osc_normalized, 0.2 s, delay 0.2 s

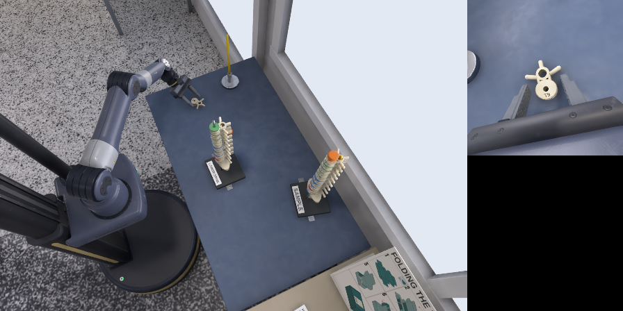R 526 399 27, 43 -51 -74, -76 -65 0, 55. Base. Camera 382 -516 1287, 14 40 -91, 92 -40 -3

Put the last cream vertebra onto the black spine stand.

[-0.003, 0.002, -0.005, 0.000, 0.000, 0.000, 0.00, 0.000, 0.000, 0.000]
